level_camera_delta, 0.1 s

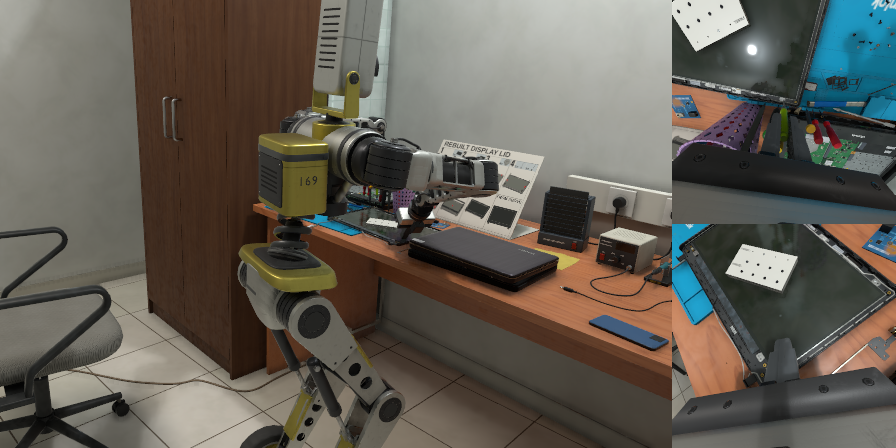R 241 548 1727, -20 77 61, 95 1 30, 0. L 168 451 2036, 8 100 4, -64 2 77, 10. Base. Camera 1320, 1 29 96, 100 -4 0

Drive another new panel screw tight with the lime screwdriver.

R500502500499500500500 L501500500495440498490
